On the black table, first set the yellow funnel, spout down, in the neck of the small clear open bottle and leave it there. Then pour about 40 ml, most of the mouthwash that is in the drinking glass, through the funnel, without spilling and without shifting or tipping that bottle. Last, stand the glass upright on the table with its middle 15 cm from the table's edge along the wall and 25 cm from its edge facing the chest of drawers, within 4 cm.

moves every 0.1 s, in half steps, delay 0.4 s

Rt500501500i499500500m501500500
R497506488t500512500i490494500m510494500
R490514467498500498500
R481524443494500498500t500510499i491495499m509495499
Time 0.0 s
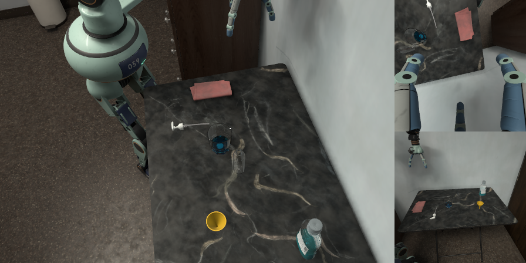C553 R524653473501600500560500580142t500418647i571541647m429541647e446559500

R476532421492500498500t500507499i491495499m509495499
R473538408492500498500t500506500i490495500m510495500
R471538404490500495500t500505500i490494500m510494500
R469540402490500495500t500506500i489494500m511494500
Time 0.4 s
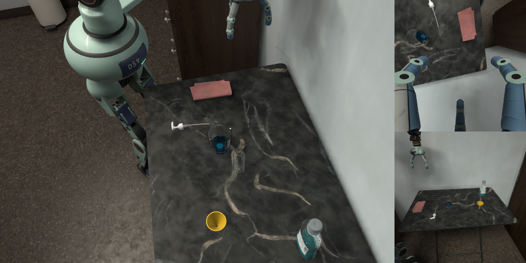C553 R523655469501600499560500580128t500428647i563536647m437536647e446560499

R469540402490500495500t500507500i491494500m509494500
R471540404490500495500t500508500i496497500m504497500
R471540404490500497500t500508500i497498500m503498500
R471538404488500497500t500509500
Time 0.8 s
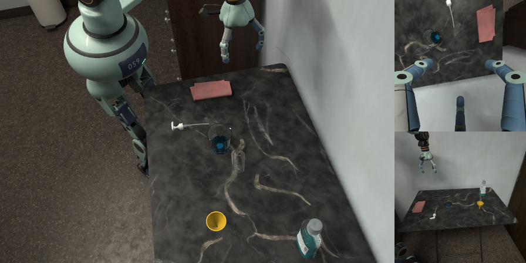C553 R517662450504600494560503580107t500436647i552530647m448530647e446561493

R471540402488500495500t500501500i493496499m507496499
R471540402490500495500t500509499i482490497m518490497
R471540402490500495500t500505500i495497500m505497500
R471540402490500495500t500502500i505503501m495503501
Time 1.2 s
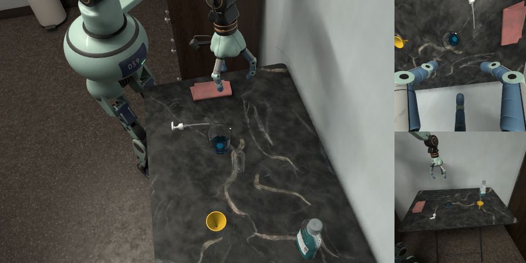C553 R509672426506599486560507580087t500446647i544525647m456525647e447565484

R471538404490500497500
R471540402488500497500
R471540402488500495500
R473542402490500495500
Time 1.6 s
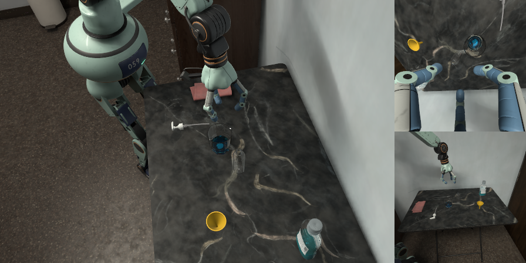C553 R503681404510597480560510579066t500454646i533519646m467519646e447572473

R475546405490500495500
R477550407490500495500
R481556409490500495500
R487564415488500495500
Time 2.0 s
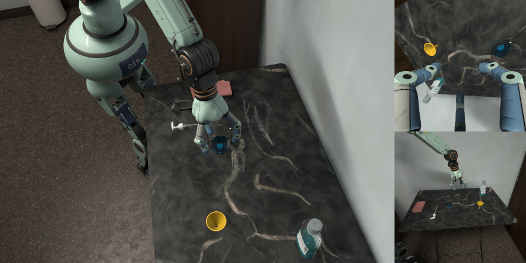C553 R496690383512596473560515578080t500451646i542524647m458524647e447581462

R494572426490500495500
R501570442490500495500
R508558462
R507536482494500498500
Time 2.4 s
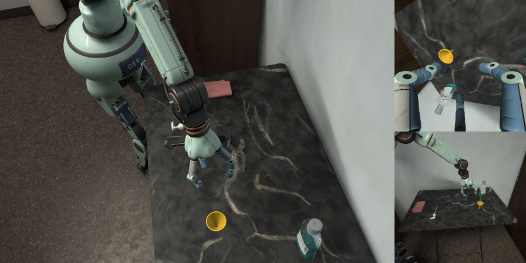C553 R491700364514594468561517578081t500451646i542524647m458524647e446595450

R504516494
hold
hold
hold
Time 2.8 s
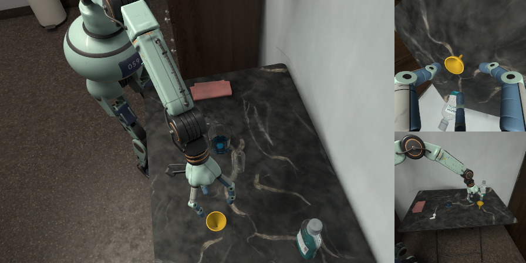C553 R491715351517591462561520577081t500451646i542524647m458524647e446612442

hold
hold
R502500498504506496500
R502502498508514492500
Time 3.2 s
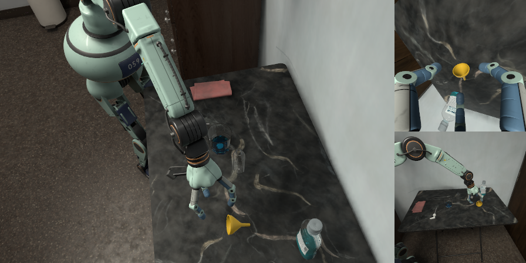C553 R491716351517591461561521576081t500451646i542524647m458524647e447613441

R504504498511520487500
R504504496513524483500
R504504494515526483500
R504504494515528481500
R506504496515528481500
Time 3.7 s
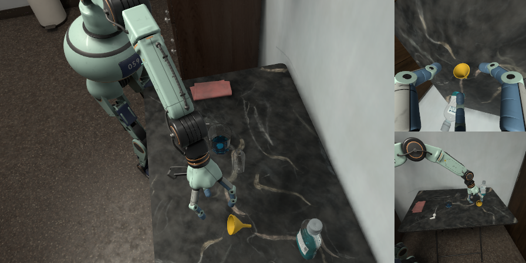C553 R491716350518591463566517574081t500451646i542524647m458524647e446615441

R506504496517528481500
R504504496517530481500
R504506496515530481500
R504504496515528481500
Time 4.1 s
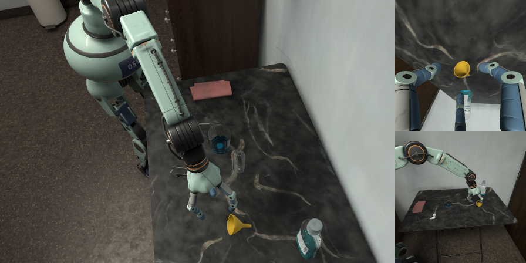C553 R492717350523592468580500560081t500451646i542524647m458524647e445618439

R504504496515528481500
R506506494515528479500
R506506494515528479500
R504504496515528481500
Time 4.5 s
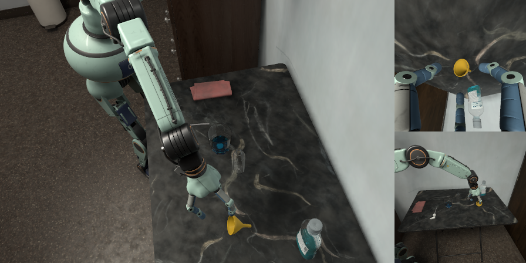C553 R494718349530592473590482540081t500451646i542524647m458524647e443622437

R504504496515528481500
R504506496517528481500
R504506496517528481500
R504504496515528481500
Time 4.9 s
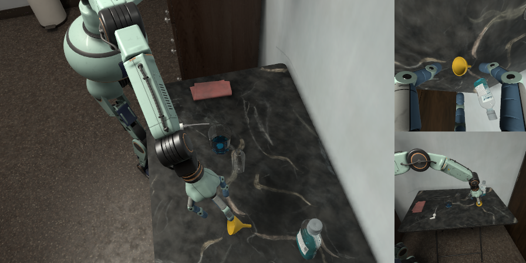C553 R495719348538590476592466520081t500451646i542524647m458524647e441625435

R504504496515528481500
R506506498515528481500
R506506496515528481500
R504504496515528481500
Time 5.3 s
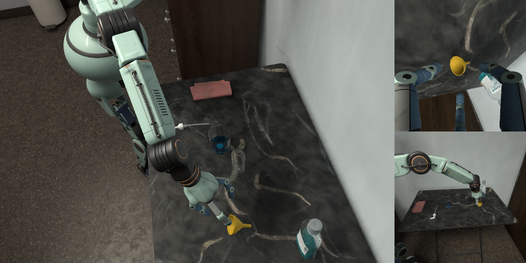C553 R496720347547586478587451492081t500451646i542524647m458524647e439628434

R504504498515528481500
R506506498515528481500
R506506496515528481500
R504506496517528481500
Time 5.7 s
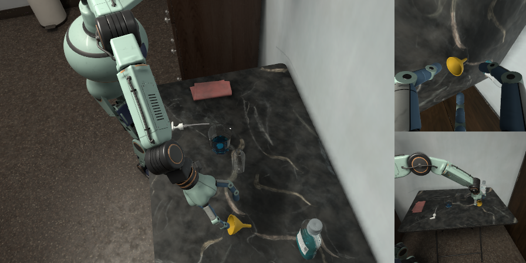C553 R498721346554581477574441468081t500451646i542524647m458524647e438629433

R504504496517528479500
R506504496515528481500
R506504496515528481500
R506504496515528481500
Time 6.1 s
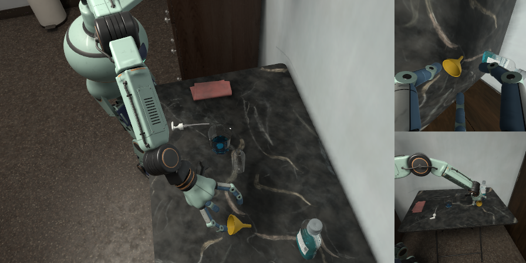C553 R499722346560575473556437446081t500451646i542524647m458524647e437629433

R504506498515530481500
R506506498515528481500
R506504496515528481500
R506504496515528481500
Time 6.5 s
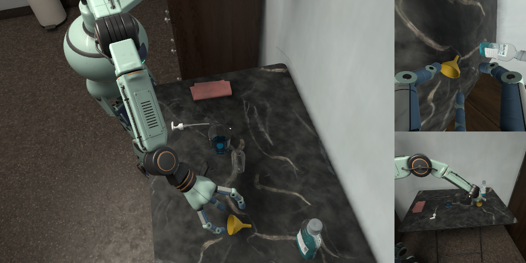C553 R500723345565570469533438429081t500451646i542524647m458524647e437630433

R506504498515528481500
R506506498515528481500
R506504496513526483500
R504504498511520487500
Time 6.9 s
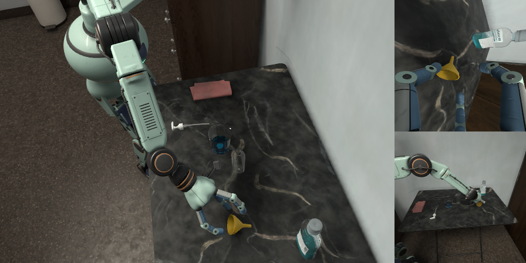C553 R501724344567564462507444417081t500451646i542524647m458524647e437630433

R504502498509514490500
R502500498504508494500
R500500500
hold
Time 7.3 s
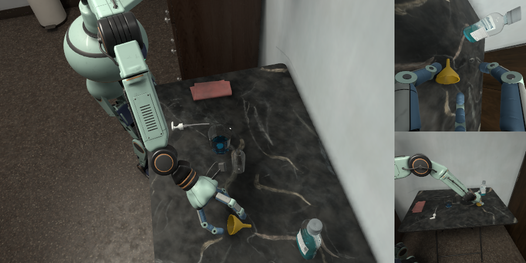C553 R503725343567559455481454413081t500451646i542524647m458524647e439630434

hold
hold
hold
hold
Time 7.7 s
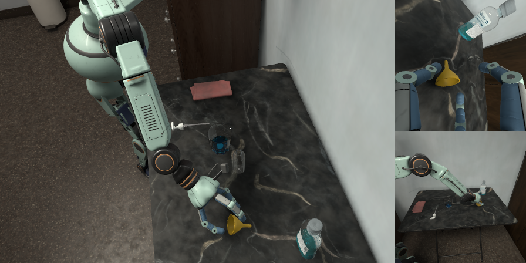C553 R503725343567557452473459413081t500451646i542524647m458524647e439630434

R509512490502496502500
R517524481502492502500
R519530479502492502500
R519526481502492502500
R519522485502492502500
R517518491500494502500
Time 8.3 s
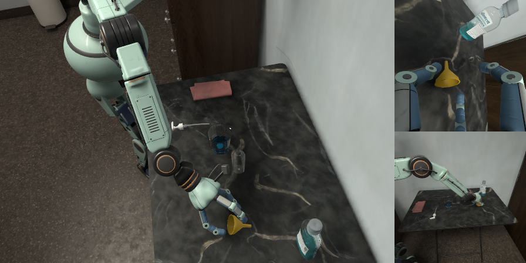C553 R504727342567558454475459412081t500451646i542524647m458524647e439633434

R512508503500498502500
R505502512
R499498516502498502500
R493502518504496506500
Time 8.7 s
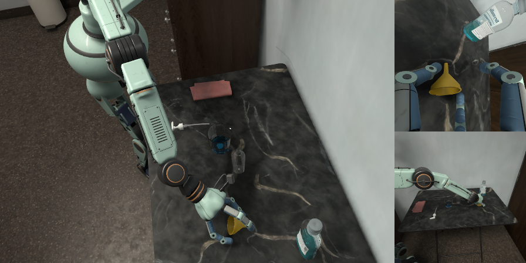C553 R508732338569560459481460410081t500451646i542524647m458524647e439648433

R491500518504494508500
R493502518506494508500
R495502518505494510500
R495502516505494510500
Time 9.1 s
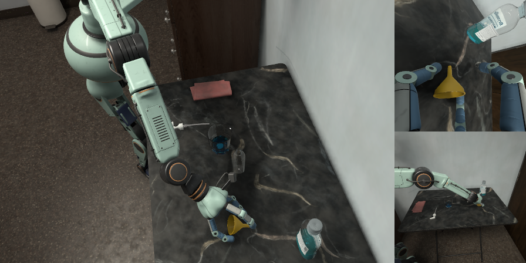C553 R509733340568561460483460410081t500451646i542524647m458524647e439648434

R497502516504494508500
R497502518504494508500
R497502518506494508500
R497502516506496508500
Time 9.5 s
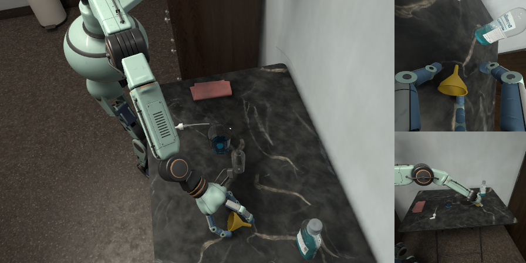C553 R508733345565567466490463408081t500451646i542524647m458524647e440643434

hold
hold
hold
hold
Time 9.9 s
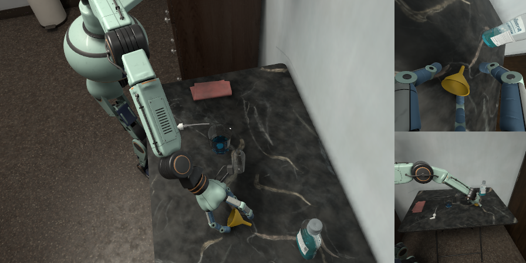C553 R507734348563572471496466406081t500451646i542524647m458524647e441640434

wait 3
R494502494500498500500
R489502487
hold
R498500498
R500500500
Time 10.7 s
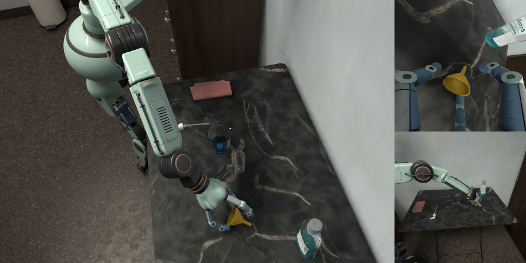C553 R507734349562573472497466406081t500451646i542524647m458524647e441640434

hold
Rt500505500i496498500m504498500
hold
Rt500505500i496498500m504498500
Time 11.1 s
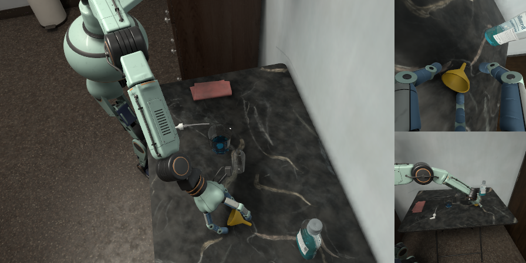C553 R505734348562573472498466406081t500451646i542524647m458524647e440642434

Rt500505500i496497500m504497500
Rt500505500i496497500m504497500
Rt500505500i496497500m504497500
Rt500505500i495498500m505498500
Rt500505500i495498500m505498500
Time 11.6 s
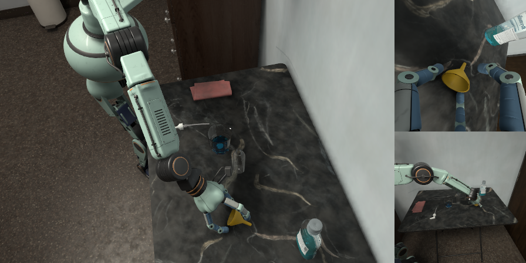C553 R505735347562573472498466406073t500456646i539522647m461522647e440642434

Rt500505500i495498500m505498500
Rt500502500i495497500m501499500
Rt500499500i495497500
Ri495497500
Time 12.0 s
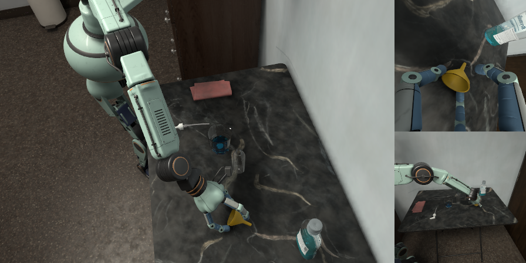C553 R505735347562573472498466406062t500462646i534519647m466519647e440642434

Ri495497500
Ri495497500
Ri495497500
Ri495497500
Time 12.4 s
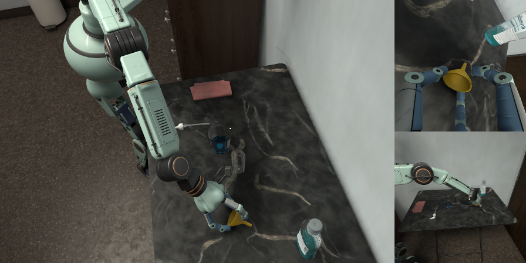C553 R505735347562573472498466406055t500464647i528517647m468519647e440642434

Ri495497500
Ri495497500
Ri495497500
Rt500503499i497498498m504498499
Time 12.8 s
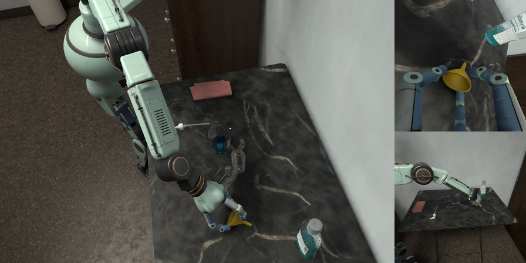C553 R505735347562573472498466406051t500463647i523513647m468519647e440642434

Rt500507499i494497497m509495498
hold
Rt500506499m508495498
hold
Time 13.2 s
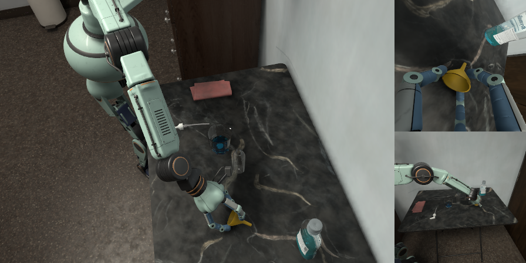C553 R505735347562573472498466406048t500463647i518511647m467519647e440642434

hold
R502478500
R502456500500498502500
R500446500496492506500
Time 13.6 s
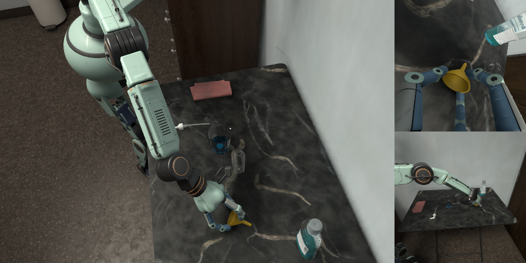C553 R505735347562573472498466406045t500465647i518510646m469518647e440642434

R498450502492484508500
R500454500487476511500
R500460498485472513500
R500462500483470515500
R498462500483470515500
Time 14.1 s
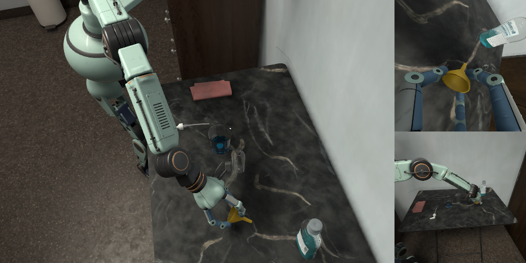C553 R506727347561574473501465406045t500465647i518510646m469518647e440635434

R500464500485472515500
R500464500485470515500
R502462500483470513500i494499498m507494498
R500464500483472513500
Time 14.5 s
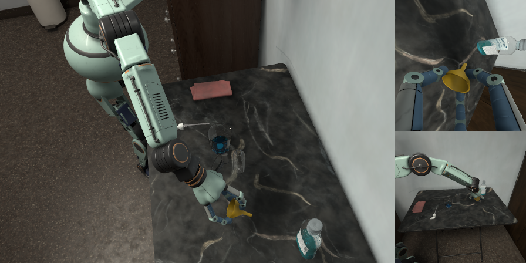C553 R505718347559577476523456413045t500465647i518510646m469518647e440629434

R502462504483470515500
R502462508483470515500
R501466514485470515500
R503468518485470515500
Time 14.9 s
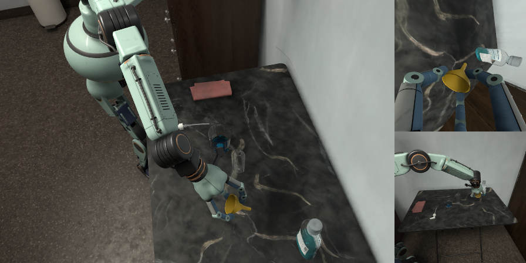C553 R505711347556580479544451425045t500465647i518510646m469518647e440625435

R503472522485472515500
R505476526483472513500
R504478530483470513500
R504482532485470515500
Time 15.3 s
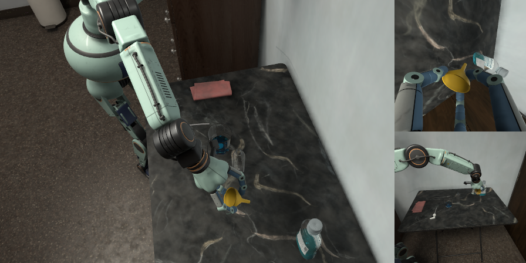C553 R506702349551584481566448446045t500465647i517510646m468518647e441620437

R504486534485470515500
R506488534485472515500
R506490534483472515500
R504490536483470515500
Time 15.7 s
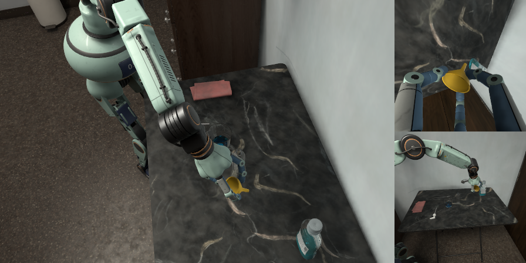C553 R506696355546587481581451469045t500465647i517510646m468518647e443610440

R504492536485470515500i496498498
R506496536485470515500
R506498536485472515500
R506496538485472515500
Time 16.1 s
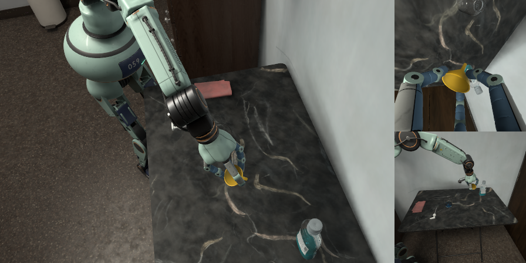C553 R508694362540590480591459494045t500465647i517510646m468518647e445602446

R504498536483470515500
R504500536483470513500
R504500536485470513500
R506500538485472515500
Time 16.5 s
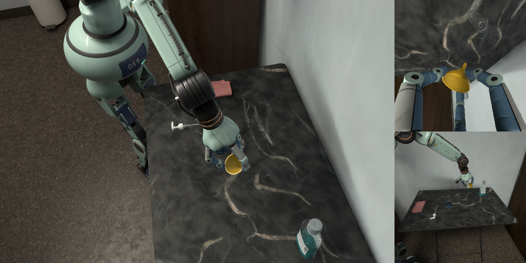C553 R509692370534591477593470519045t500465647i517510646m468518647e447595451

R506500538483472515500
R506500536483470515500
R504502536485470515500
R504502536485472515500
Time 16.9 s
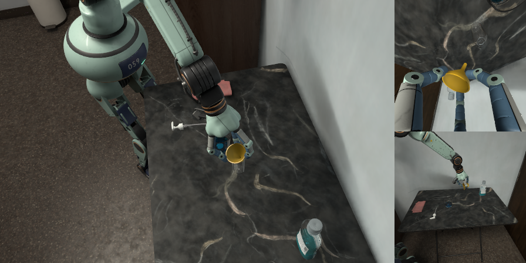C553 R510692378530592473589483543045t500465647i517510646m468518647e449589457

R504500534485472513500
R504500534485474513500
R503500524489480509500
R503502516494486508500
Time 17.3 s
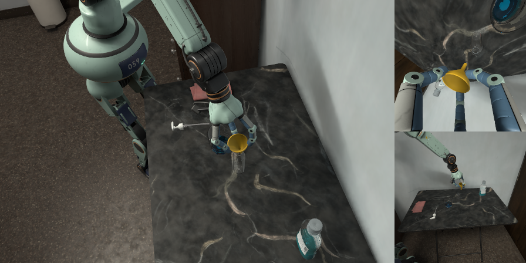C553 R511692386526591468578500563045t500465647i517510646m468518647e451584462

R502502508496494504500
hold
R500498500
hold
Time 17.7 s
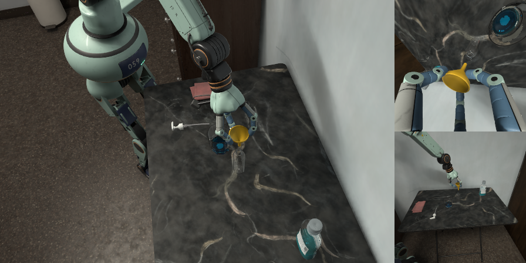C553 R512692393524590463564514576045t500465647i517510646m468518647e452580467

Ri496499499
hold
hold
R496510498
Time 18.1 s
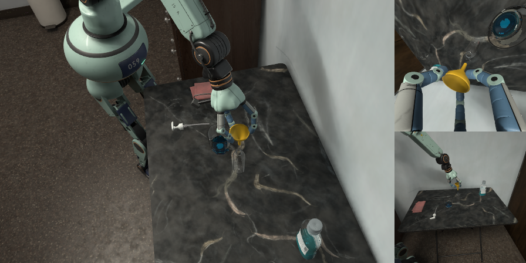C553 R512692394524589462561516577045t500465647i517510646m468518647e452580468

R494520498
R494526498
R496530498
R500528498
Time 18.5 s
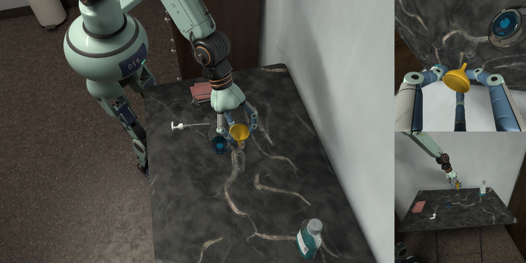C553 R512692394524590462561516577045t500465647i518510646m469518647e452580468

R504524496
R504520498
R502522500
R500522500
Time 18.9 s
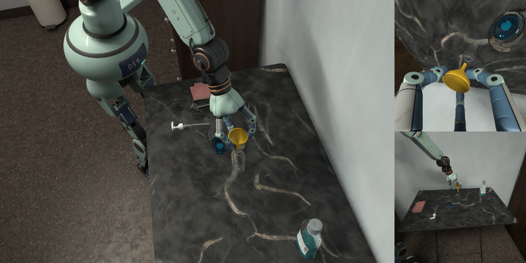C553 R511698394524590462561516577045t500465647i518510646m469518647e453582466

R500522500
R500518502
R500512502
hold
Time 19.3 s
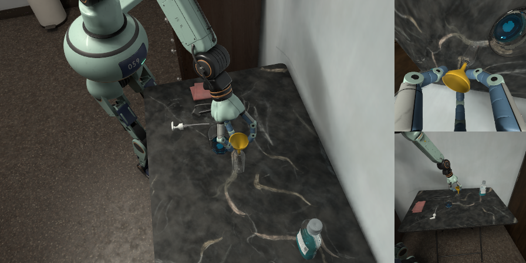C553 R511703393524590462561516577045t500465647i518510646m469518647e455586464

hold
R500500500
hold
Rt500504499i497499499m506496498
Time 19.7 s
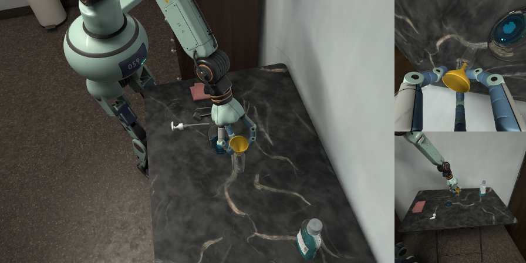C553 R512706393524590462561516577045t500465647i518510646m469518647e456588463

R500502500t500501500i499500500m502499500
Rt500499500i501501500m499500500
Rt500497500i503502500m497501500
R500498500t500495500i504503500m496502500
Rt500483500i523513500m485508500
R498496502t500475500i532518500m478513500
R496486506t500482500m484509500
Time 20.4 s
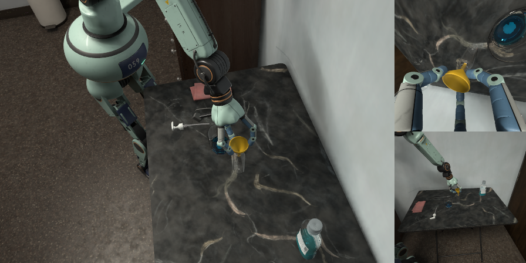C553 R511707393524590462561516577048t500463647i518511647m467519647e456588463

R493472512t500492499m493504499
R489454519504498502500
R483444527510496509500
R474452539517492515500
